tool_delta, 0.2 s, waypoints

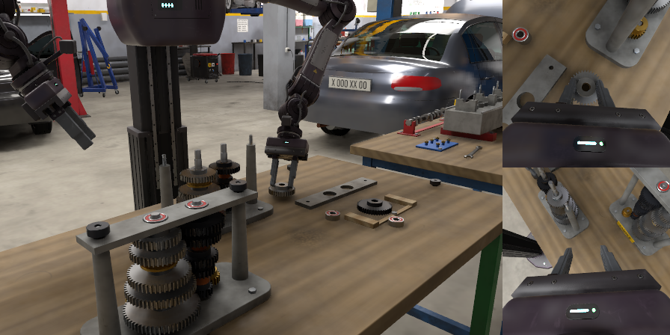R -312 194 849, 55 82 13, 24 0 -97, 53. L 77 397 1179, -18 83 -53, -95 0 31, 37. Base. Camera 439, 0 29 96, 100 1 0

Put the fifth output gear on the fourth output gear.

R500499499500500500500 L538499471500500500463 B500500500
